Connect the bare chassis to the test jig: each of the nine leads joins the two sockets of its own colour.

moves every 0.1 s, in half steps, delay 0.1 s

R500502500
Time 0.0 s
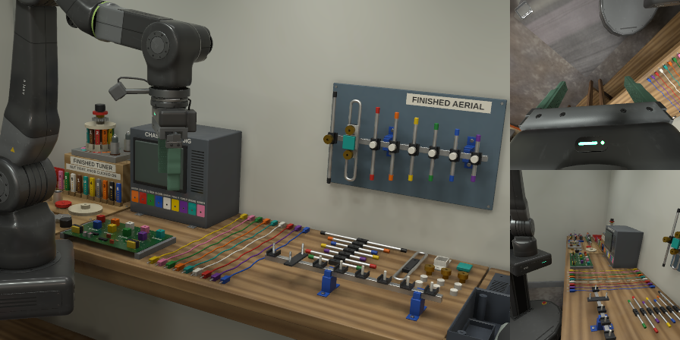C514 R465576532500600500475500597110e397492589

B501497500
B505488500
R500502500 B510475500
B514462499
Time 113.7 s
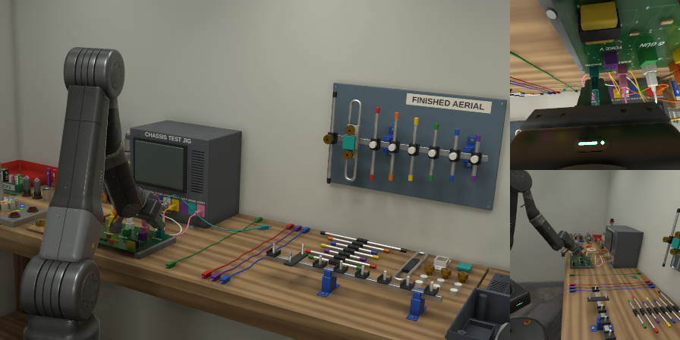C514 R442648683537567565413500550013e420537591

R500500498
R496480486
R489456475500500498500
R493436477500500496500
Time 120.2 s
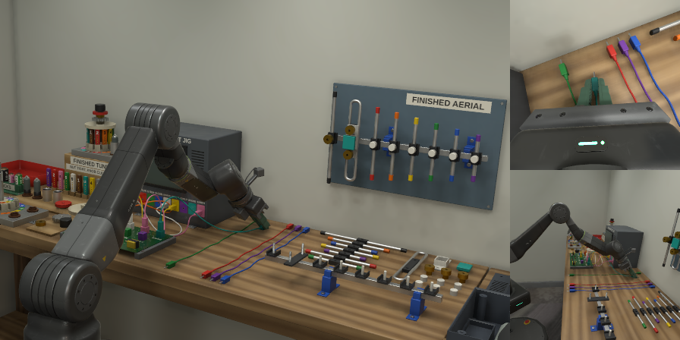C514 R514657722549574545568500426012e444568627

R420438437496488502500
R405436427498484502500
R404438425498484500500
R403440427500484500500
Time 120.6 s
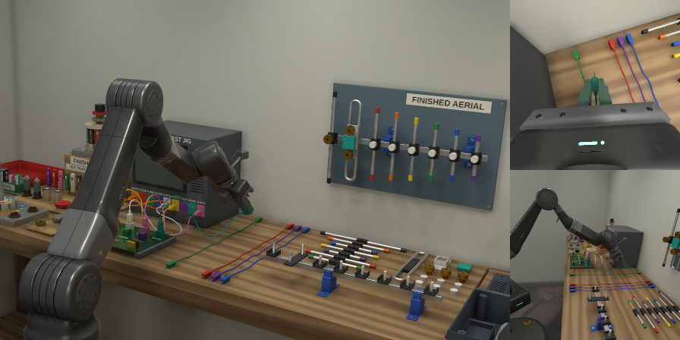C514 R500642710545575548574499432012e435552614

R401442433502484502500
R392454456502482502500
R386468487502480500500
R395482535502482500500
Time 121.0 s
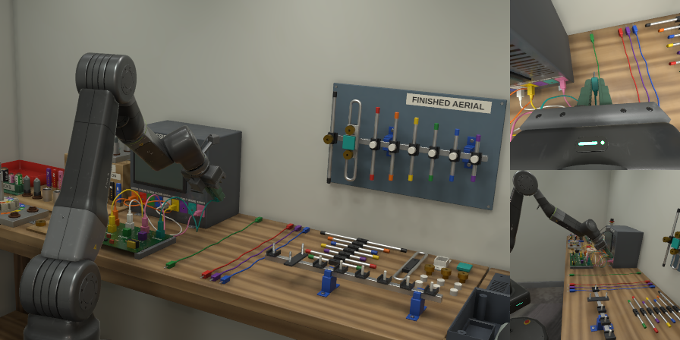C514 R478630698539575554581500442012e423539595

R414498569502488500500
R432536571500494500500
R446570553
R470584536
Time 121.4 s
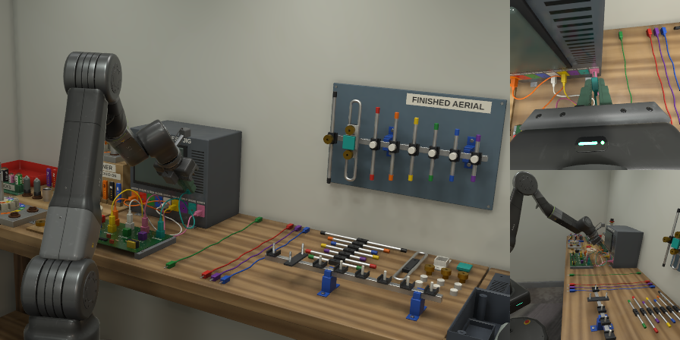C514 R457632710534574558586499450012e417542603

R493578523
R506558515
R505536511500498502500
R503516506
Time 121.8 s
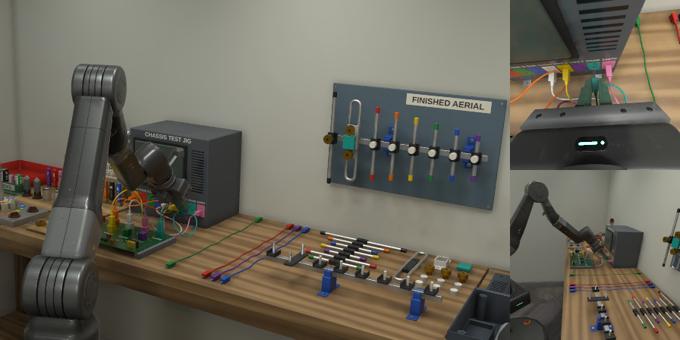C514 R456647715534574558587499450012e419548612

hold
hold
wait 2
R504500500
R506500503500502502500
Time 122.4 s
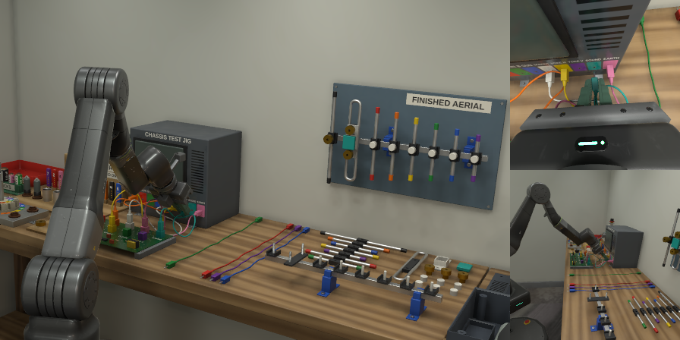C514 R456648715533574558587500451012e419548612

R507502507498504502500
R507502509
R505500507
R507500507
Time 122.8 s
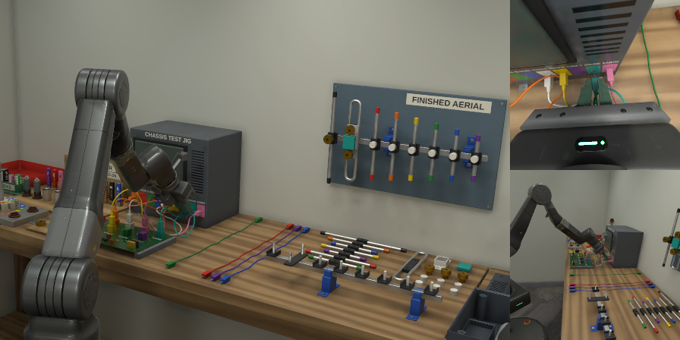C514 R457648717533575557586500449012e419549613

R507500509
R507502509
R507502509
R509502511
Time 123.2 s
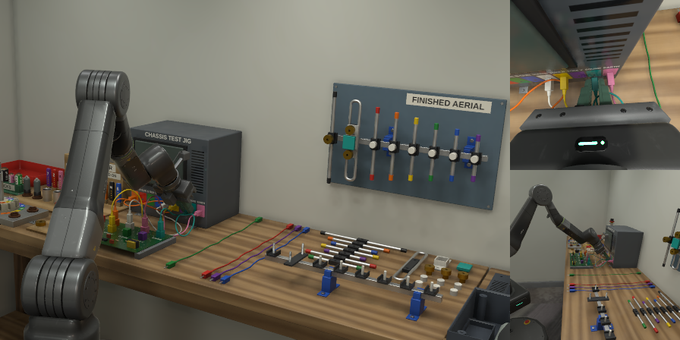C514 R458648719533576557586500449012e419550615

R510502513502500500500
R510502515504500500500
R512500517
R512500519506500497500
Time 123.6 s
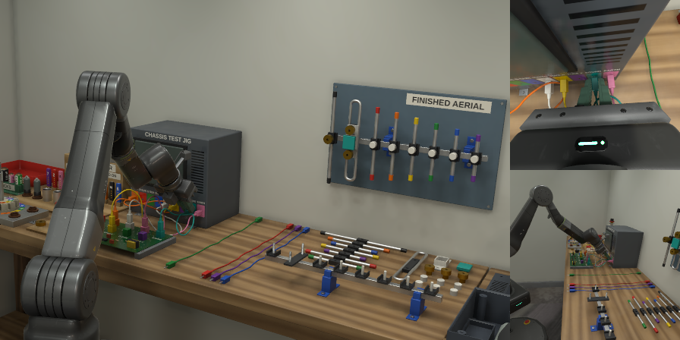C514 R459648720533576557586501449012e420551616

R515500520
R517500524506500497500
R502502500500500500500
hold
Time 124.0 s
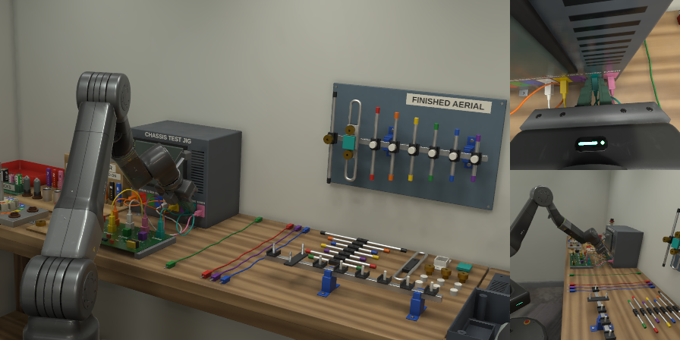C514 R459648720533576557586501449012e420551616

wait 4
R504500500
R502500498
R502500496
hold
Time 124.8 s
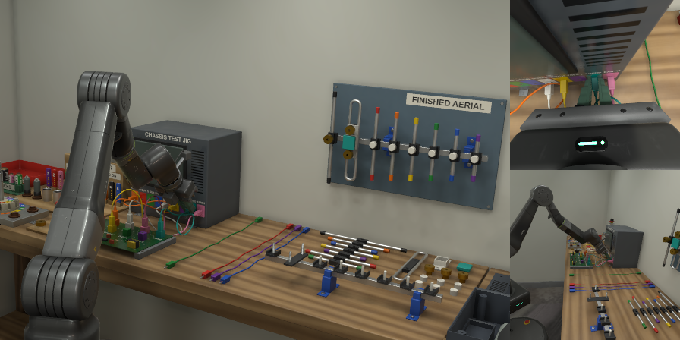C514 R459648720533575557586501450012e420551616

hold
R500500498500500500500
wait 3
R500500498500500500510
R500500498500500500509
hold
hold
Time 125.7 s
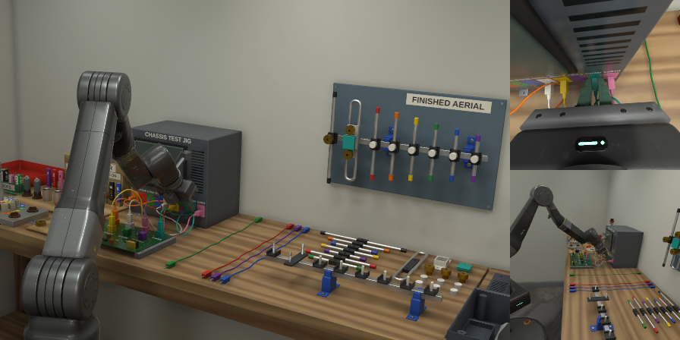C514 R459648720532575557586501450012e420551616

hold
hold
R497492490
R491466475500502500500
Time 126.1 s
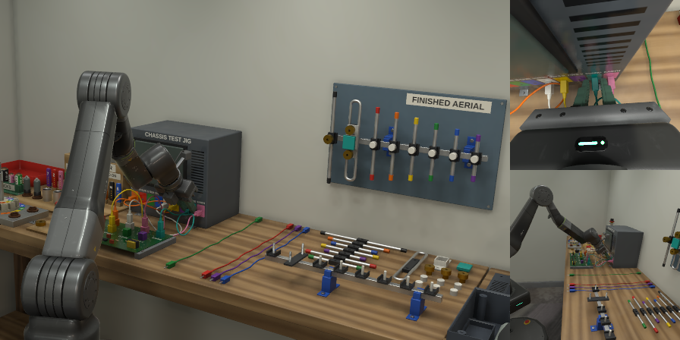C514 R459647720532575557586501450021e419550615

R487434459
R493402455500504500500
R500394452501516508500
R505414443501542526500
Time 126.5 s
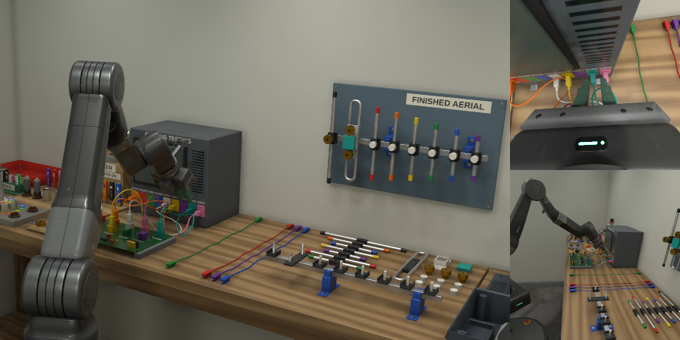C514 R457631712534575556585501447021e417541600

R509442439501564540500
R507470439499576546500
R505490443499582546500
R506502447499586544500
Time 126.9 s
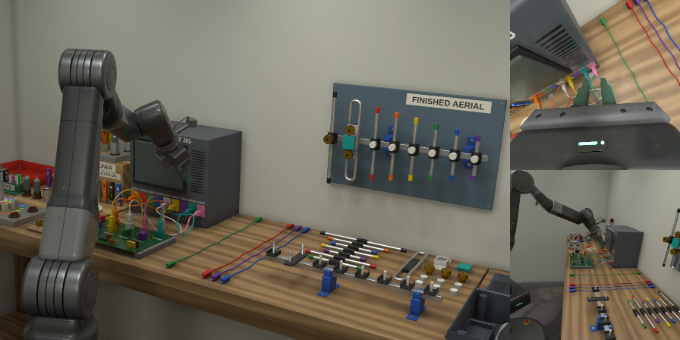C514 R458620701534583543555520419021e416537594

R506508447497586541500
R504510447494586537500
R504510449492588533500
R502510449491588529500
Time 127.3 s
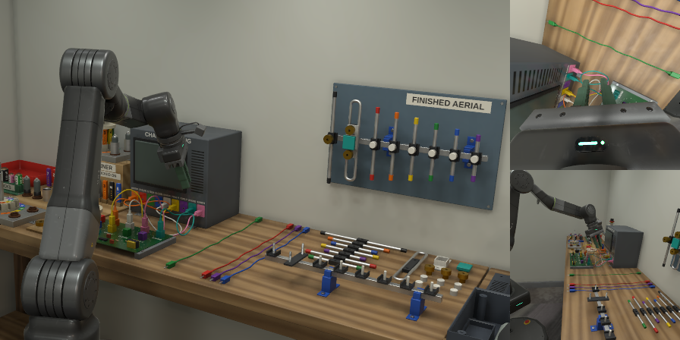C514 R459621688526595519480525405021e418538594

R502512449489588525500
R502510449485588524500
R502510449480588520500
R500510450478586517500
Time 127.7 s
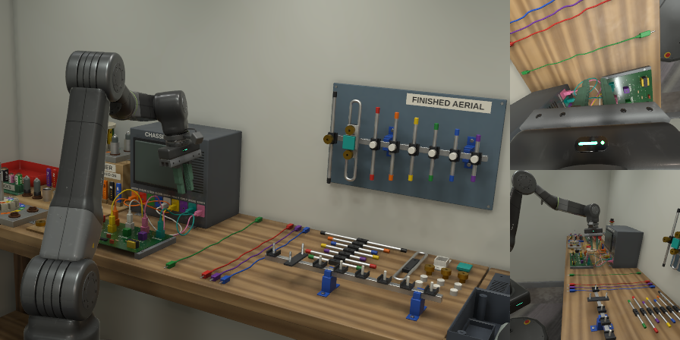C514 R459623678513599497423508437021e421540597

R500512450475584513500
R500512448471584510500
R498514448465582508500
R498518446461576507500
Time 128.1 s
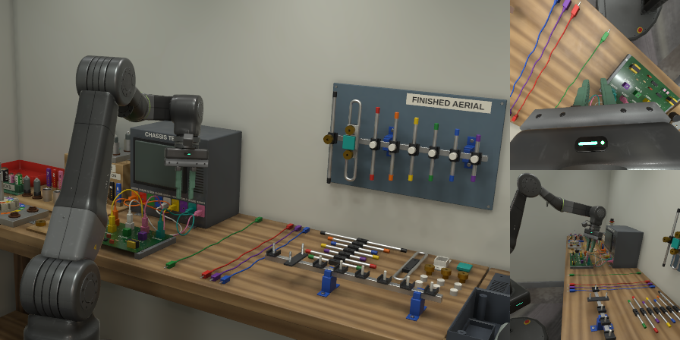C514 R459625667495597474400493495021e426543602

R500528446456570505500
R499548444450562504500
R500570446452546506500
R501590456465524508500
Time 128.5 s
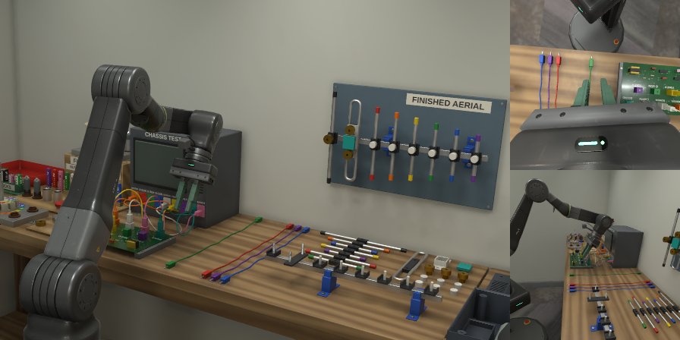C514 R459633655473583451411497545021e434550611

R500590470479506509500
R500570484491500505500
R499544494
R500520498
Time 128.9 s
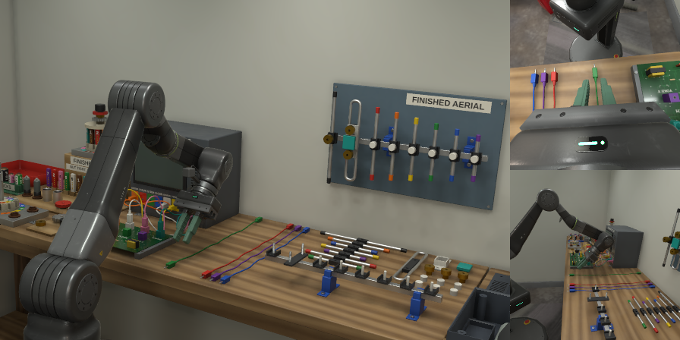C514 R459649650466574442414500551021e438557618

hold
hold
R500500498500500500500
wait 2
R485518476500498500500
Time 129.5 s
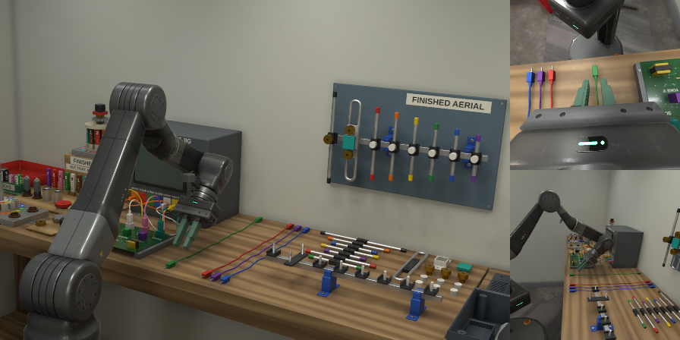C514 R459651650466574442414500551021e438557618

R472532455
R475534457502498500500
R485530474
R492522487
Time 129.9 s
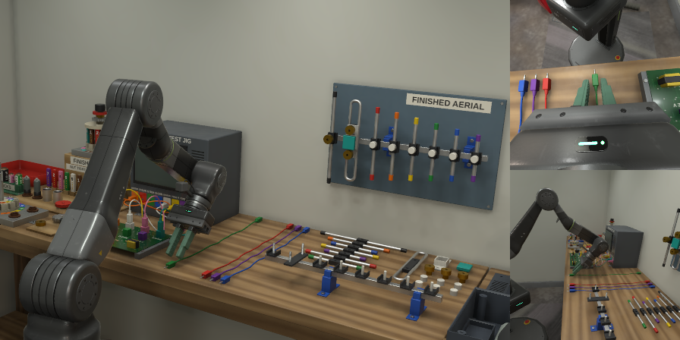C514 R455656643466574442413500550021e436554616

R495514493
hold
R500502498500500500479
hold
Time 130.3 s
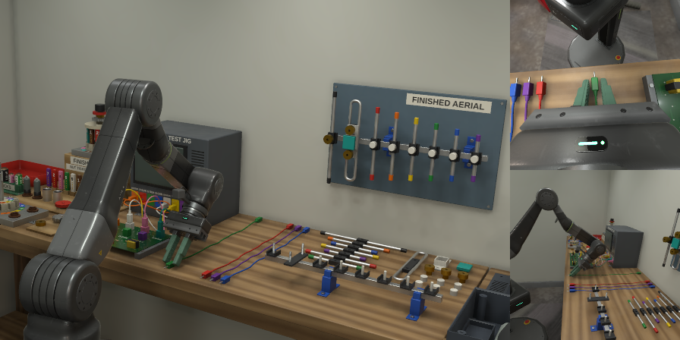C514 R454659641467574442413500550021e436555616

hold
hold
hold
hold
R495470491503500496500
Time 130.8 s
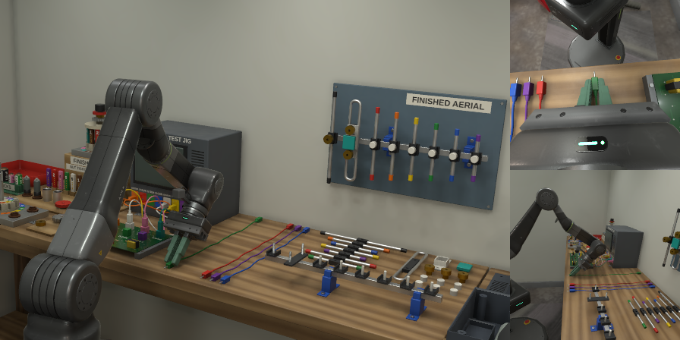C514 R454659641467574442413500550012e436555616

R490438481511500491500
R484414470530500480500
R480406464545498470500
R476410471550496462500
